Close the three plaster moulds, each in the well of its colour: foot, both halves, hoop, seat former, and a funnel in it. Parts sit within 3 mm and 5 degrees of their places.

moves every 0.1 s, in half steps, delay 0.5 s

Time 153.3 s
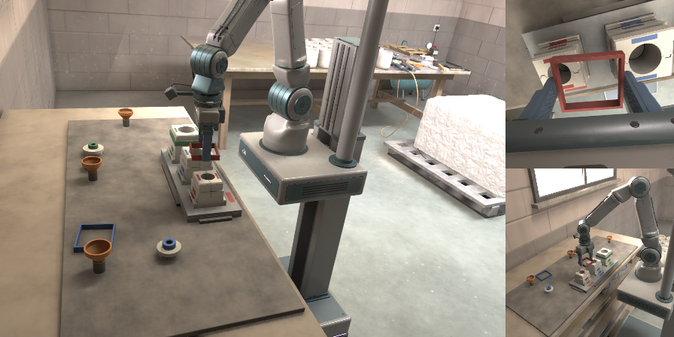C527 R483621494500600500473500596077e520510555

hold
hold
R500504503500498500500
R499510504501498498500
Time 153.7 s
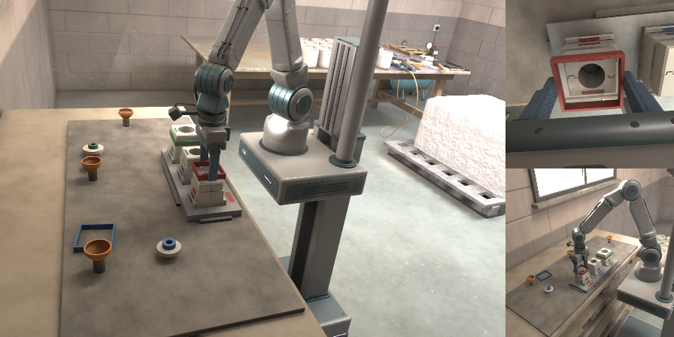C527 R485627487500600500466500594077e515513549

R499514504
R499516502
R500518500
R500520500
R500522500
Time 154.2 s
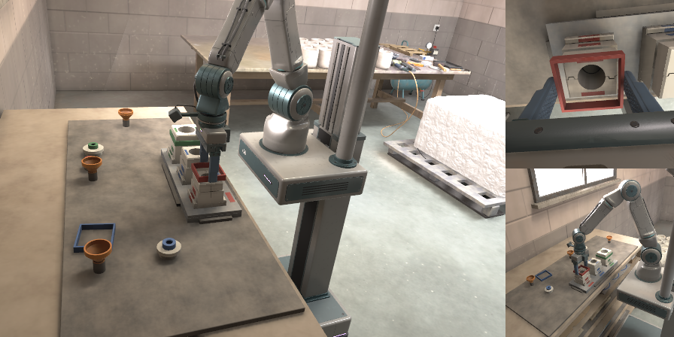C527 R486628488500600500465500594077e514513548

R502522501
R502518501
R499510502
R500504500
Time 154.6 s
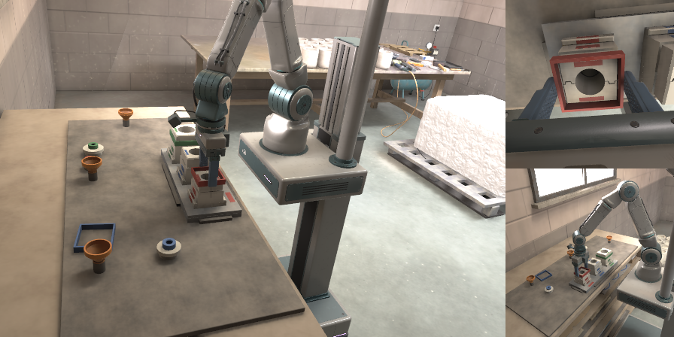C527 R485631488501600501465500594077e513514547

hold
hold
R500504500498500499513
hold
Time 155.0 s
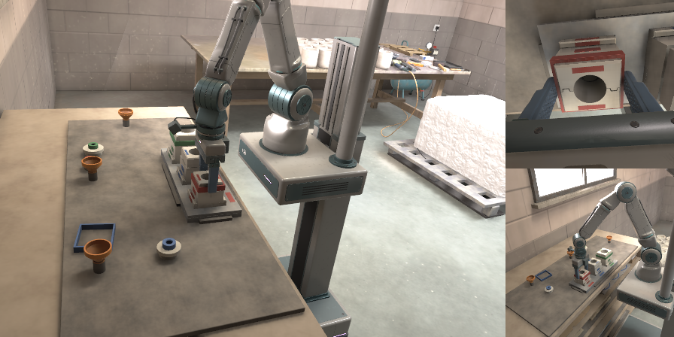C527 R485635488501600501465500594077e511515545

hold
hold
R500498500
hold
hold
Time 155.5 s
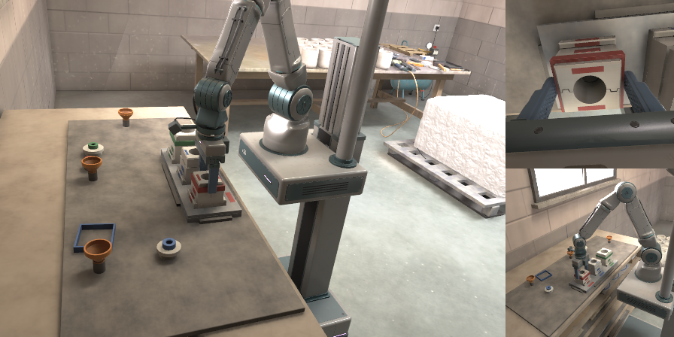C527 R485635488500600500465500594090e511515545

hold
R500488500
R498472499500500500514
R487444490
R471424479500502500500
R442430457500506500500e481506498
R417454437500508500500
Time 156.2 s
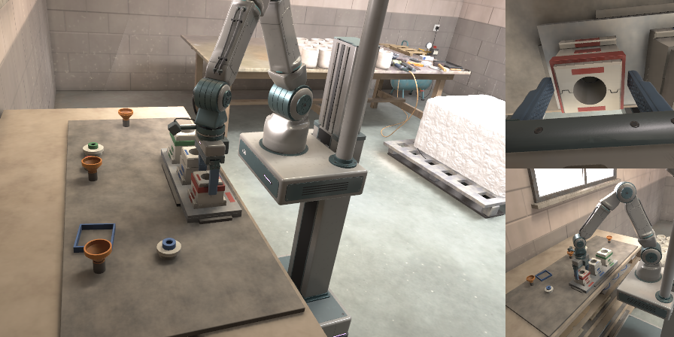C527 R485635488501600500465500594090e511515545

R397480421500508500500
R391496413500508500500
R389512412500508500500
R386530412499510502500
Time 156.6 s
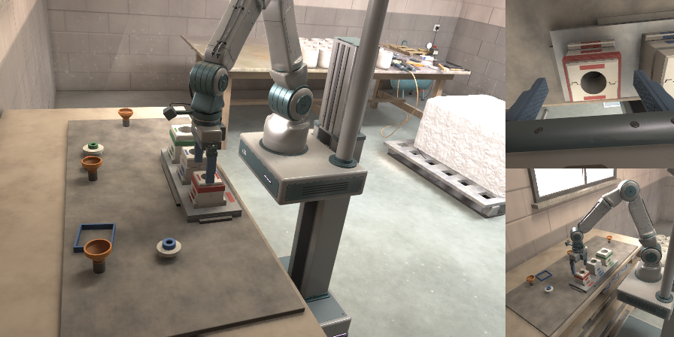C527 R482624485501600500466500594104e514513548

R386558412499510502500
R391582413500508503500
R400596420500508503500
R414594431499506502500
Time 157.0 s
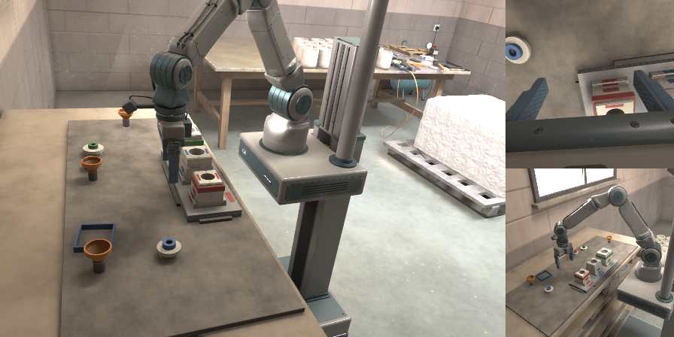C527 R459620467501600500472500596104e498525536

R442568454499504502500
R467542474499502502500
R489516488
R497506498
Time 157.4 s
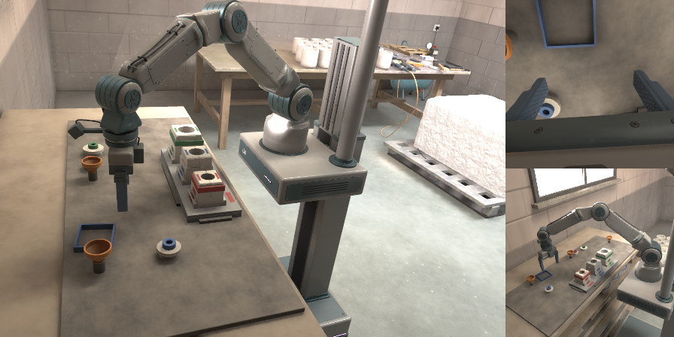C527 R437634450501600501478499598104e484548519

hold
hold
hold
R500510500
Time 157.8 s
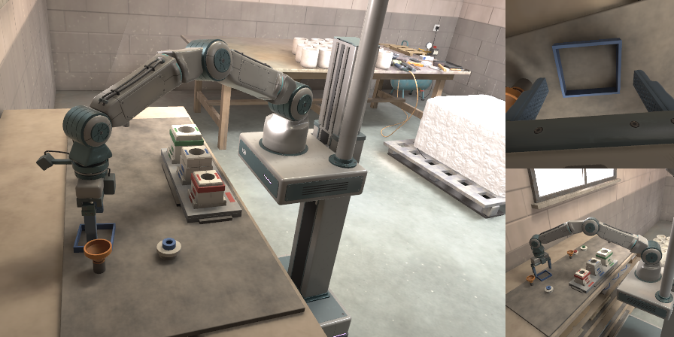C527 R429644444500600501480500598104e479564512

R500522500500502500500
R500534500
R500536500
R500528500
R500516500
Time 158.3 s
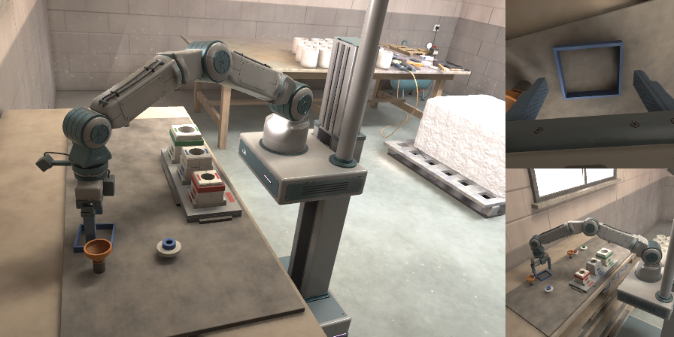C527 R429644444500600500480500598104e479564512

hold
hold
hold
R499500502500500500478
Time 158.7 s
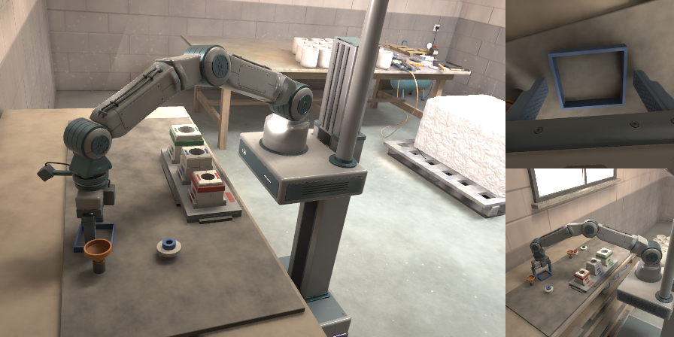C527 R429650444500600500481500598104e478566511

hold
hold
hold
hold
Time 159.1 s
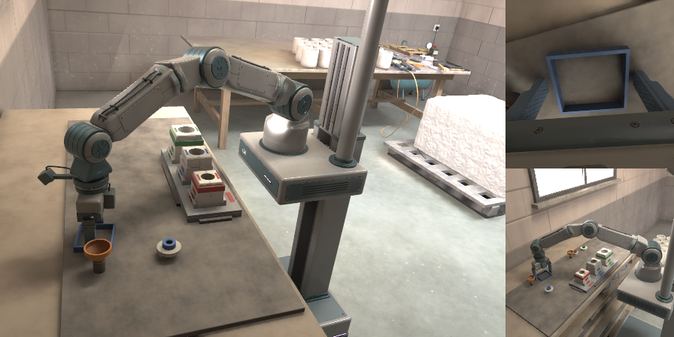C527 R429652443500600500481500598104e478567511

hold
R503488502
R507474511
R519442531499498502500
R535418556500496500500
R552400585500494500500e533366580
R566400606501494498500e545364597
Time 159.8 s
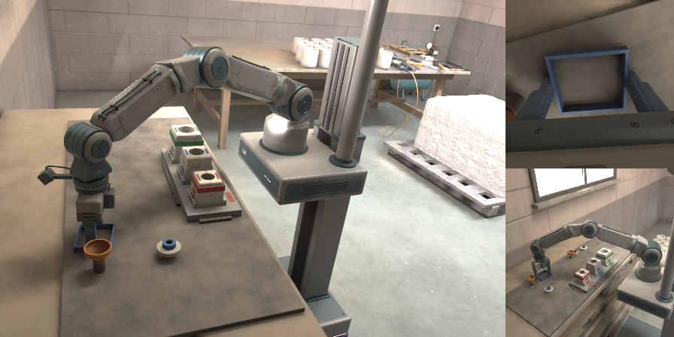C527 R428652444500600500481500598085e478567511

R572408619501494498500
R575422621501494498500
R575452618501492498500
R573478620501492498500
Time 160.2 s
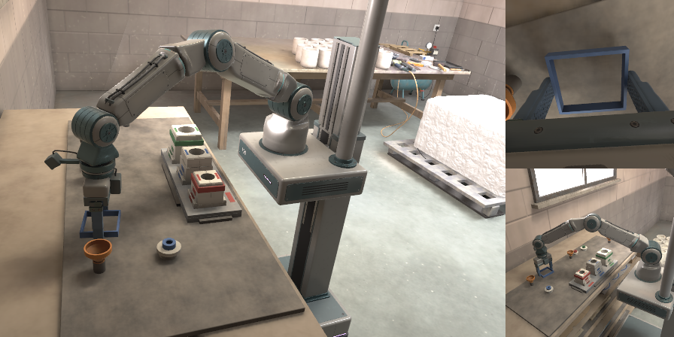C527 R433640451499600500479500598085e482547521

R573494620501492498500
R573498620501494498500
R575500618501494498500
R571500613501494498500
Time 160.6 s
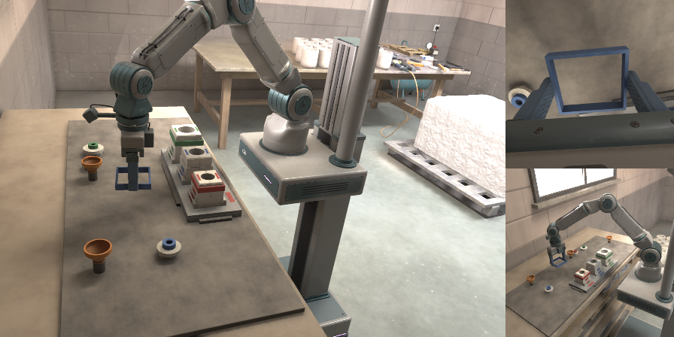C527 R448623474499600500475500597085e496524541

R561504597501494498500
R547510579501494498500
R528514548
R513512523
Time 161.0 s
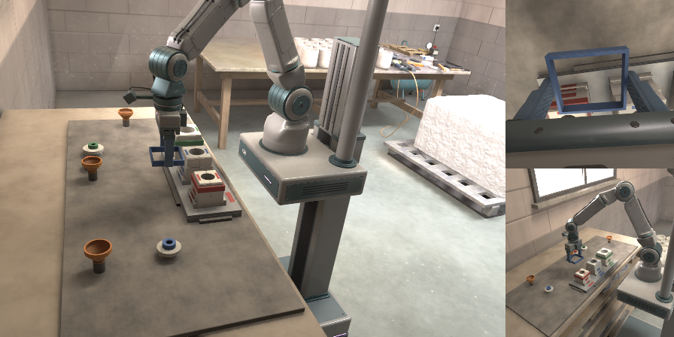C527 R462621498500600500470500595085e511512556

R503508505
hold
R500500500
hold
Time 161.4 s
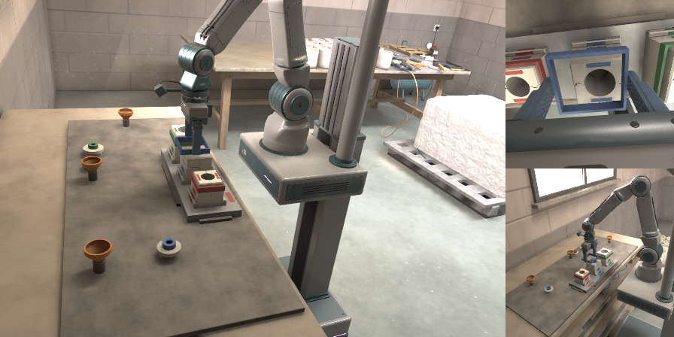C527 R474623516500600500466500594085e522508564

hold
R500506500
R500510500
R500516500
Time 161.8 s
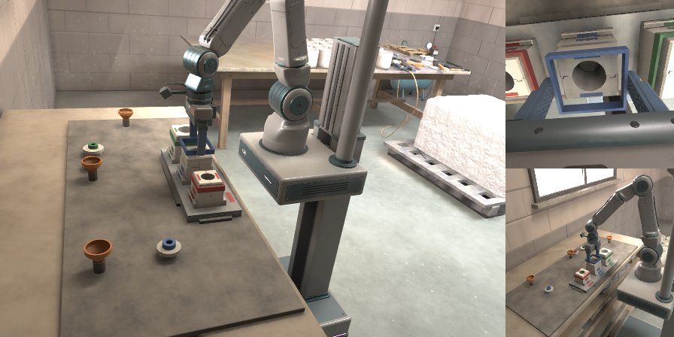C527 R475624518500600500466500594085e522508564

R500516500
R500518500
R500518500
R500518500
R500518500
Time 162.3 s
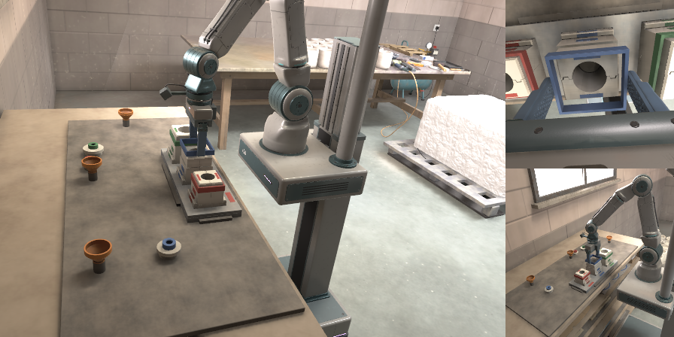C527 R475625518500600500466500594085e521508563

R500518500
R500518500
R500514500
R502510501
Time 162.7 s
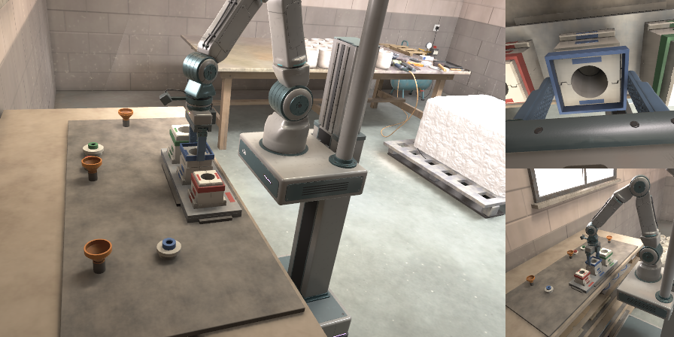C527 R475629518500600500466500594085e518509562

hold
hold
R500502500
hold
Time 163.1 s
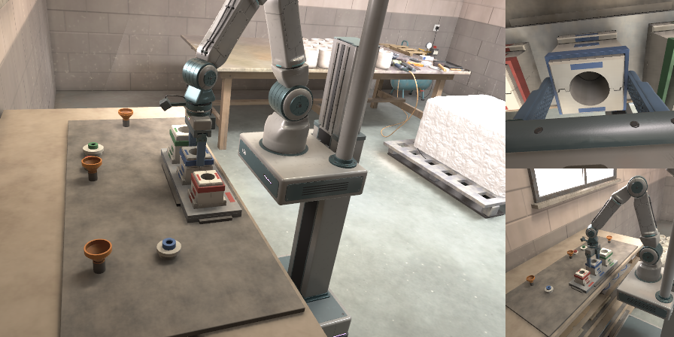C527 R475633517500600500466500594085e516510561

hold
R500502500500500500513
hold
R500502500
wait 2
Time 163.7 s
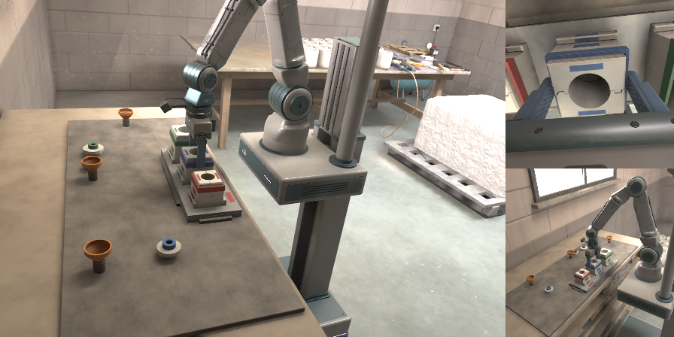C527 R475634518500600501466500594085e516510560

hold
R500490500
R500476500
R497450500
R492432501500502500500
R472438503500508500500
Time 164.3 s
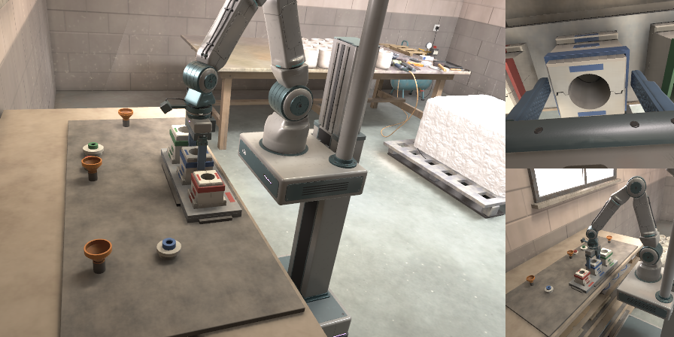C527 R475634518500600501466500594098e515510560

R445458505500516500460
R410480507501526498460
R386494511500532500463
R372502513500536500500
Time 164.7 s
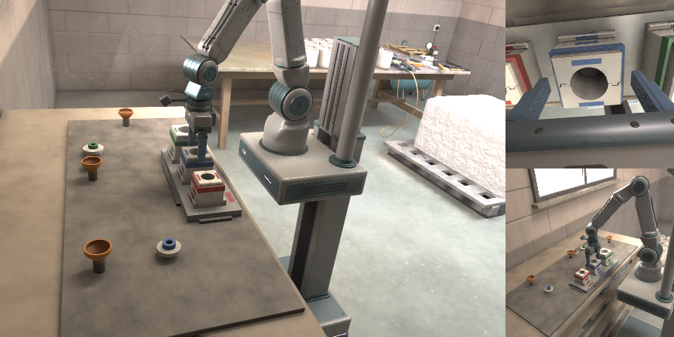C527 R475627518500600500466500594098e519509562

R369502513500538500500
R368500512499540502500
R368502512499540502500
R369506513499538502500
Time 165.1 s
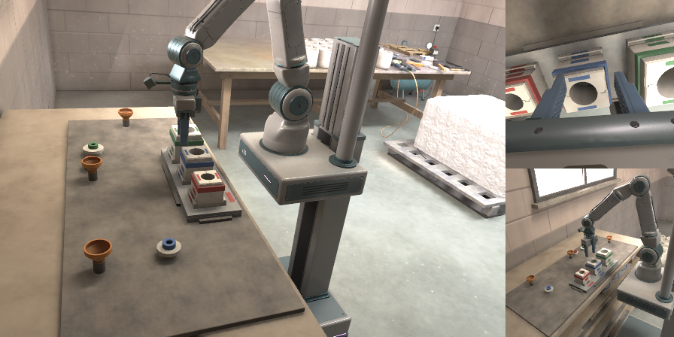C527 R462619518501600501479499598058e519509563

R369516513502538501500
R373538512500536503500
R382562511500534503500
R409578509499526502500e418574488
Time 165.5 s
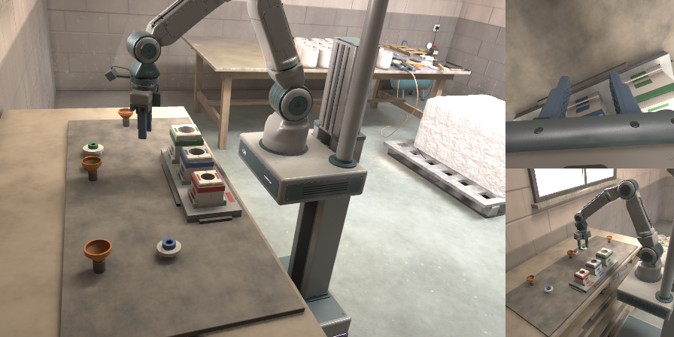C527 R436620521501600500505500600046e502515560

R437578506499518502500
R469558501499510502500
R488534498
hold
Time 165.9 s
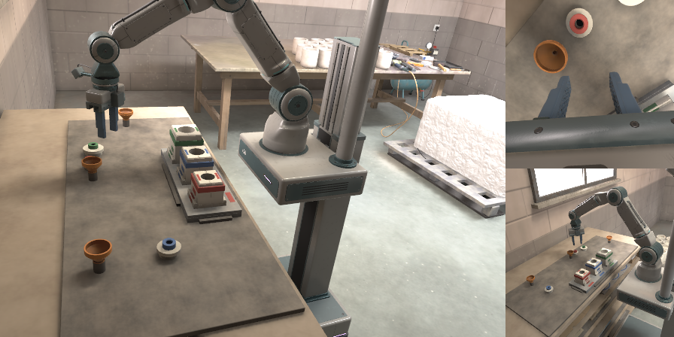C527 R410625523500600500531500595046e484526556

R502504501
hold
hold
hold
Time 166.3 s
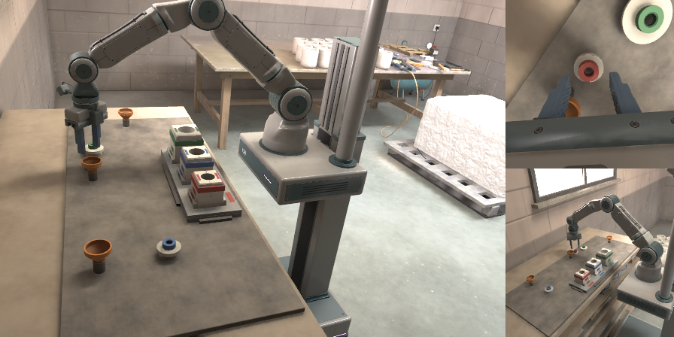C527 R398638525500600500542500591046e471539553

R501510498
R500522497
R500532500501500498500
R500530500
R500522500
R500514500
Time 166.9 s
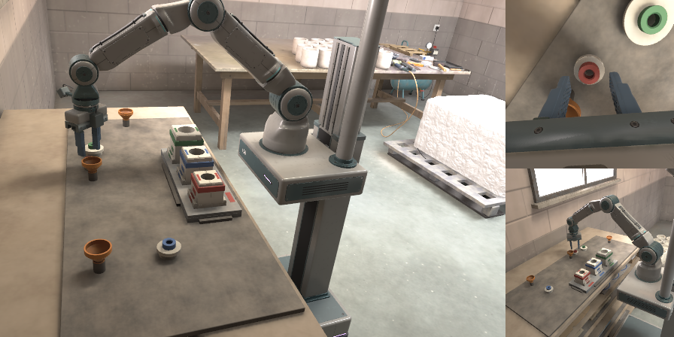C527 R398639525500600500542500591046e471540553

R500506500
hold
hold
R500500500500500500471
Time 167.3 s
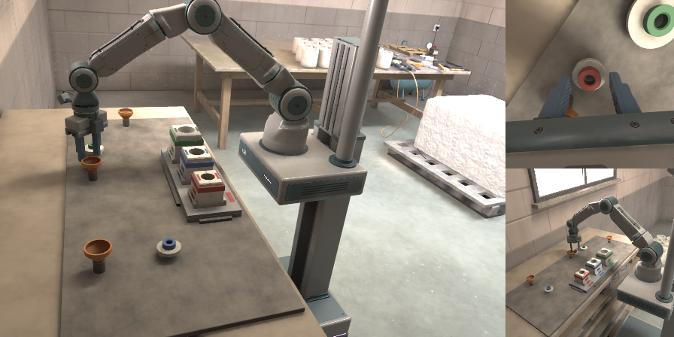C527 R398644524501600500542499591046e469542552

hold
hold
hold
hold
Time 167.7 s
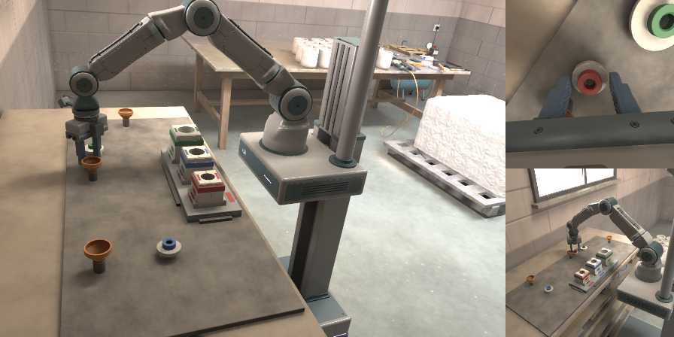C527 R398646524501600500542499591046e468543552

hold
R500488500
R500474500
R500446500
R504422498500498500500
R519406492500494500500
